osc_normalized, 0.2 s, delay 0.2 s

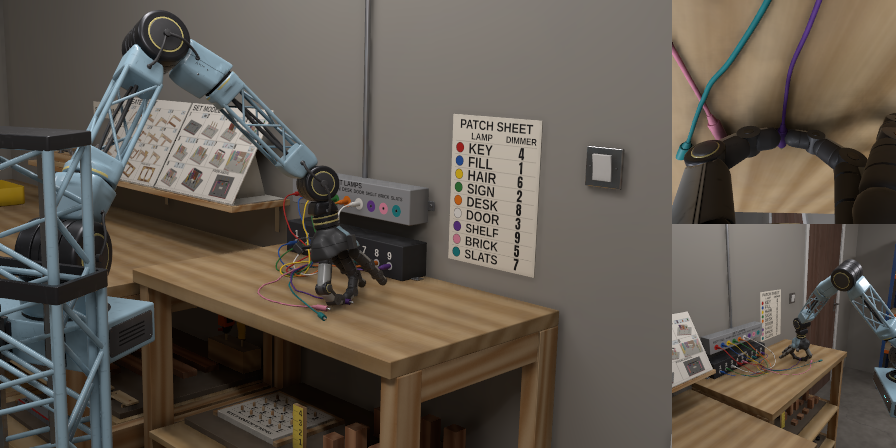R 592 -353 5, 2 -24 -97, 98 -20 7, 5, tips 0 -17 157, 30 126 156, 0 11 160, -30 126 156. Base. Camera -1297 -1089 573, 91 37 -19, 38 -93 1

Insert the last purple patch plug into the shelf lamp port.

[0.000, 0.000, 0.104, 0.000, 0.000, 0.000, 1.00, 0.000, 0.000, 0.000, 0.000, 0.000, 0.000, 0.000, 0.000, 0.000, 0.000, 0.000, 0.000, 0.000, 0.000, 0.000]
